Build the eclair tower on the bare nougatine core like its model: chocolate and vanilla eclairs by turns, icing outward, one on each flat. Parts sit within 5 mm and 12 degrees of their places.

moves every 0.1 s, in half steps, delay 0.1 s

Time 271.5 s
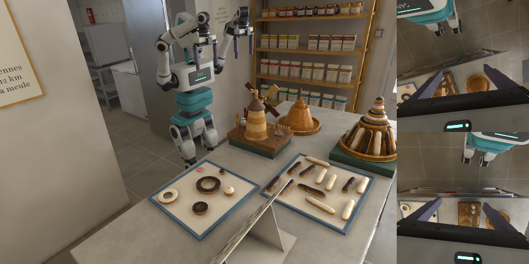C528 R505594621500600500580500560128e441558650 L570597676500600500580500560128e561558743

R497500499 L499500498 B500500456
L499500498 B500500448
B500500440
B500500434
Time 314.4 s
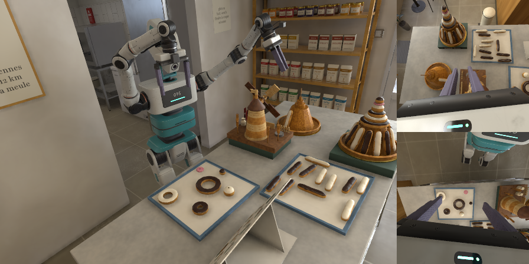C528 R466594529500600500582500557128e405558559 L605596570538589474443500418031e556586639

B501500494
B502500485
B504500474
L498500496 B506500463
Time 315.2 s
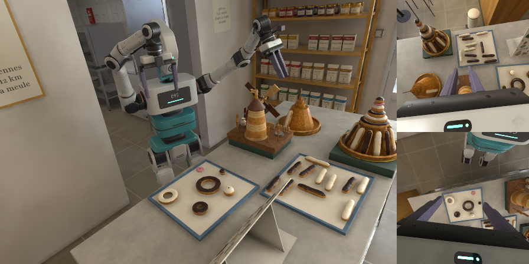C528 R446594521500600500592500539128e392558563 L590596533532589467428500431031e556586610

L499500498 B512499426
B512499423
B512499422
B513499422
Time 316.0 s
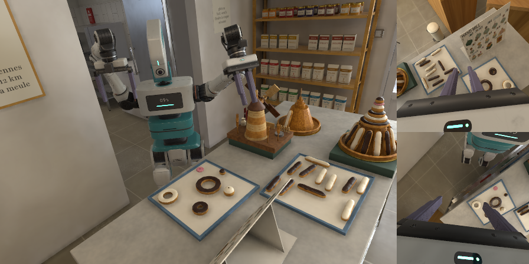C528 R398594519500600500600500494128e368558581 L533596465514589456405500470031e536586550

B509499443
L503500501 B507500452
R502500499 B506500462
L504500503 B505500472
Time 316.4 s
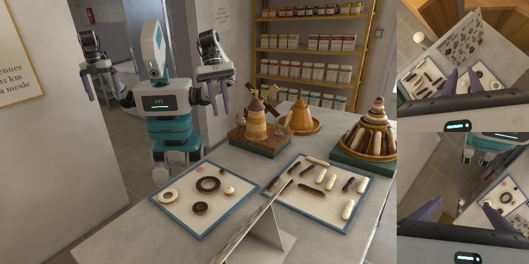C528 R383594523500600500598500479128e363558589 L508596450507589455401500485031e524586533

L504500503 B503500482
R502500499
L504498503
hold
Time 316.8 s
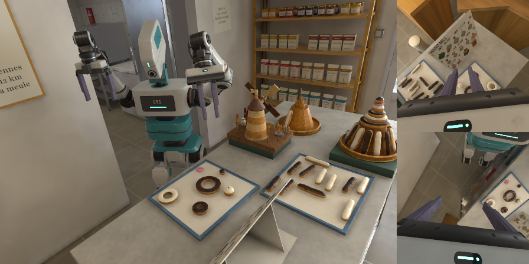C528 R380594524500600500597500476128e362558590 L503596448506589454401500488031e522586530

hold
hold
R500500500
hold
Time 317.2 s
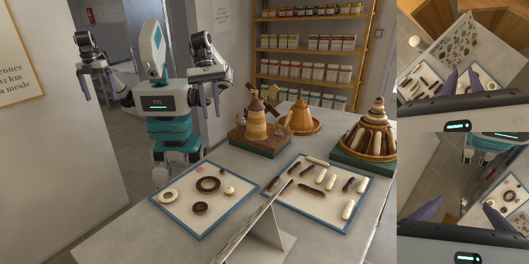C528 R380594524500600500597500476128e362558590 L503596448505589454401500488031e522586530

hold
hold
L514514506497490499507
L529530512497478499500
L549548518495466498500
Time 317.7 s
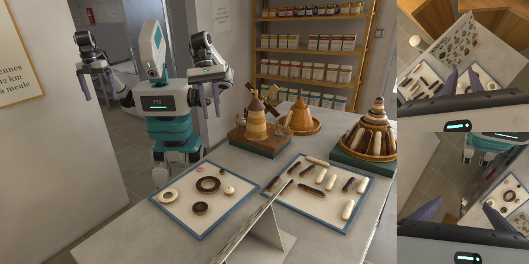C528 R380594524500600500597500476128e362558590 L505598449508588453401500483031e527588531

L561560523492458497500
L573570528492450497500e568536524
L579576532492446497500e561532528
L583578532491444496500e552534523
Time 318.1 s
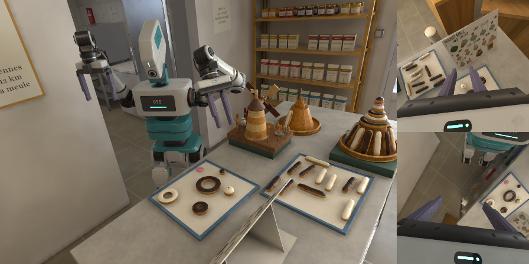C528 R380594524500600500597500476128e362558590 L519611454526585454413500451038e542596536

L586580533492442493500
L588580532493442490500
L588578532493442490500
L589576534495444489500
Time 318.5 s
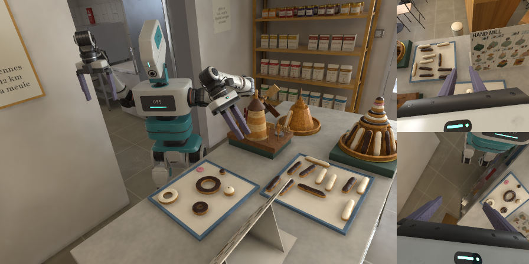C528 R380594524500600500597500476128e362558590 L538629461549580464441500419038e550605539

L590576536496444487500
L589576538496444487500
L586576542497446486500e512524505
L586576546499446485500e506514504
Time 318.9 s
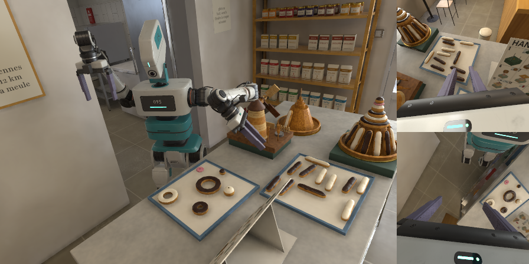C528 R380594524500600500597500476128e362558590 L558646469567573486480500402038e553612540

L586574551499446485500e504514500
L584572556501448484500e504518498
L582572560503450483500e502526495
L577572564504452482500e499528494
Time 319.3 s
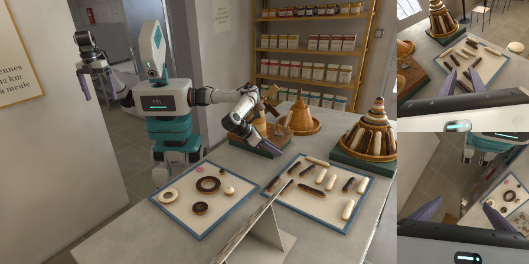C528 R380594524500600500597500476128e362558590 L576662480575564515520500402038e554616539

L575574565507454483500
L572574567508456485500
L569574566507458487500
L561570559505466488500
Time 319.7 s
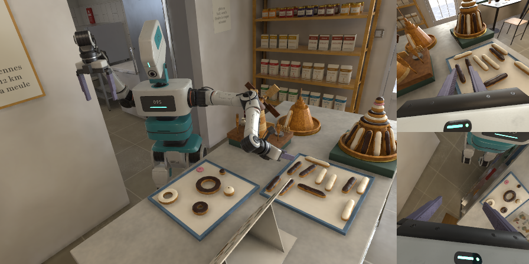C528 R380594524500600500597500476128e362559590 L593678495572553545552500415038e552624536

L549564549504476491500
L536554536504486496500
L523542524502492499500
L511522512
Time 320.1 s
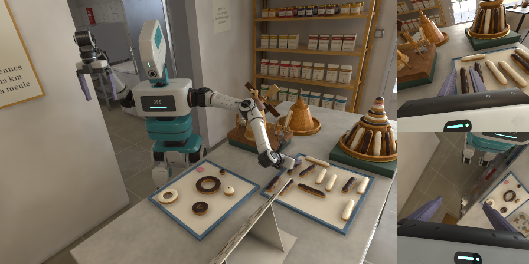C528 R380594524500600500597500476128e362559590 L603691505566547559566500425038e550631534

L504506503500500500500
hold
L499500498
hold
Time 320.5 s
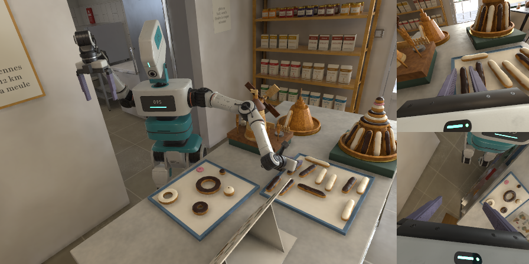C528 R380594524500600500597500476128e362559590 L604693505566547559567500426038e550632534

hold
L502518504
L504534509500500500496
L506536508
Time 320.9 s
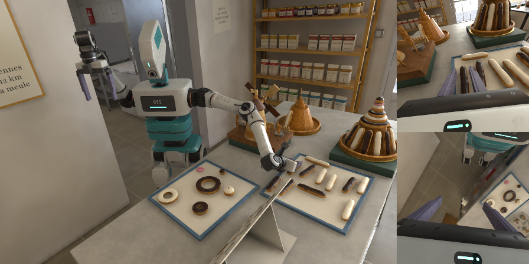C528 R380594524500600500597500476128e362559590 L604697506566547559567500425038e550633534

L504528504
L504520503
L501512502498498501496
L500506500
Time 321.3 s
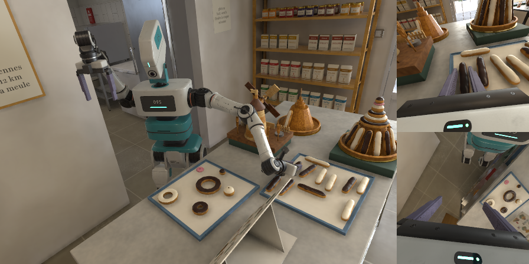C528 R380594524500600500597500476128e362559590 L605701507565547559567500426030e549636533

L500504500500500500496
hold
L500502500500502500496
hold
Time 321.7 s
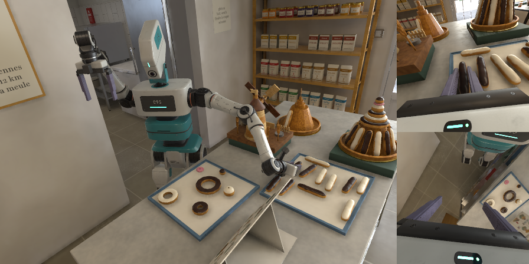C528 R380594524500600500597500476128e362559590 L605702507566547559567500426027e549636533

L500502500500500500496
hold
L500502500500500500496
L502498499
L502484499
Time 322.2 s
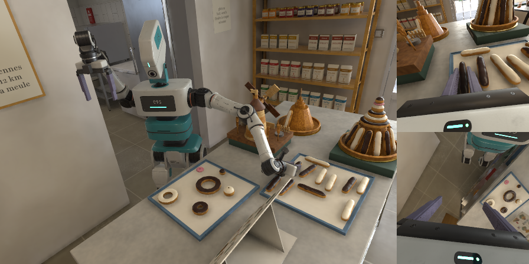C528 R380594524500600500597500476128e362559590 L605702507566547559567499426025e549636533

L499466498501500502496
L489448492499504503500
L476436479497510504500
L451440455495522507500
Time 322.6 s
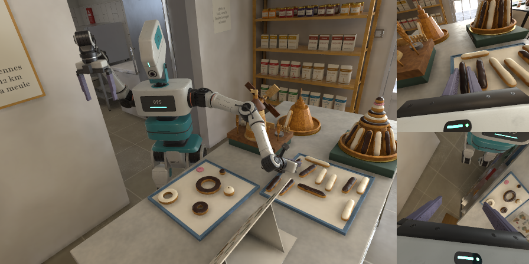C528 R380594524500600500597500476128e362559590 L603693506567548557565500424024e553630536

L427448434494532510500
L415454424494538510500
L411458421493538513500
L408462423494538514500
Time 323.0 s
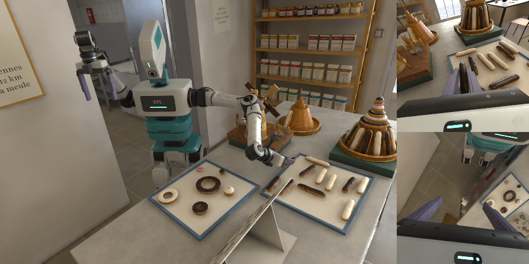C528 R380594524500600500597500476128e362559590 L587682491574556536544500410024e553623537

L405462427496540515500
L405458431496542515500
L403452437497542517500
L403444446497542517500e485462492
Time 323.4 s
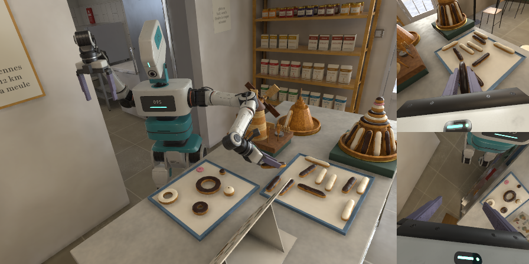C528 R380594524500600500597500476128e362559590 L567673476575565511515500401024e550618534

L402436457499542516500e487462496
L403428472501540515500e487454500
L406422482503540514500e487448504
L408418490503540514500e486444507
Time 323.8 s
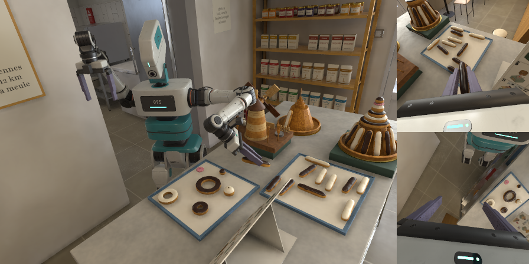C528 R380594524500600500597500476128e362558590 L545658468566574488483500401024e547608534

L407420493504540512500e481444507
L403422490505540511500e473442505
L401426485505540511500e467448501
L398432480506542513500e463458494
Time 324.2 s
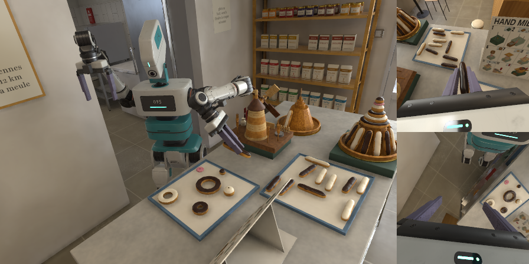C528 R380594524500600500597500476128e362558590 L524641466554580472454500411024e541596535

L396436476508544512500e458466488
L392438472507544510500e450468485
L391442470507544510500
L398446471508542507500
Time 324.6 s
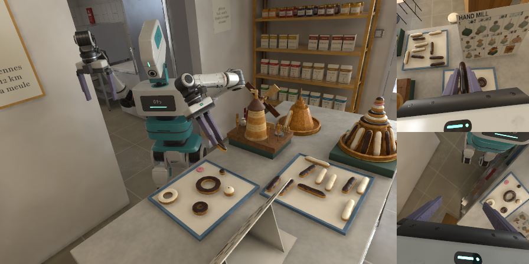C528 R380594524500600500597500476128e362558590 L501627460536585463428500431024e530589532

L408454472508538507500
L426464477505532506500
L444472481504524504500
L470486488
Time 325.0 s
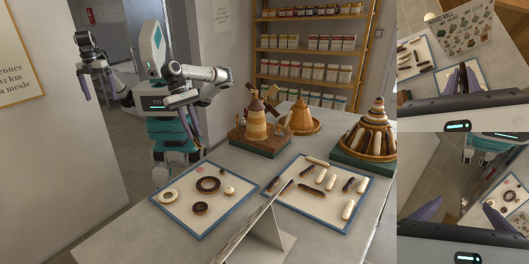C528 R380594524500600500597500476128e362558590 L483617455522589460412500452024e518585529

L491496496500504500500
hold
hold
hold
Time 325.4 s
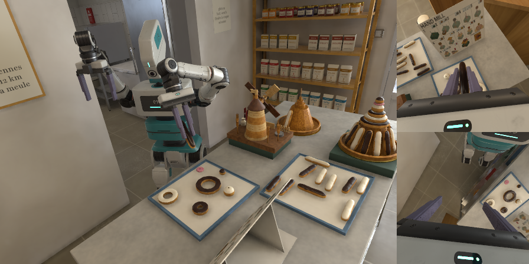C528 R380594524500600500597500476128e362558590 L480616454520589460410500456024e517585529

hold
B499500503
B498500511
B496500523
L503500501 B493500536
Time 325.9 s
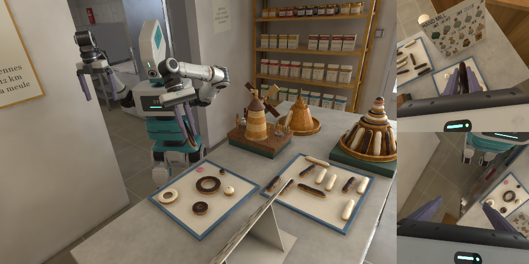C528 R382594523500600500598500478128e363558588 L484616456521589460411500454024e520585532

R504500500 B491500547
L504498503 B489499556
B488499564
L501500502 B486499570
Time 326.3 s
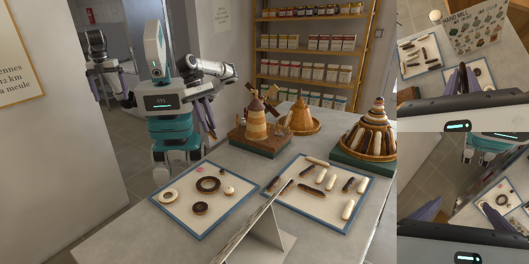C528 R398594520500600500600500493128e370558580 L509616468526589464419500441024e534585551

B486499574
B486499576
B486499576
R499500498 B486499574
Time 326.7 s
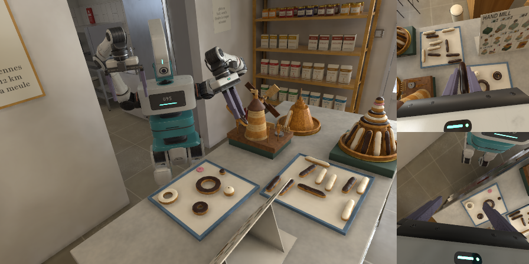C528 R422594519500600500599500516128e381558571 L541616493534589471435500424024e548585580

B486499570
B488499563
B490500555
B492500545
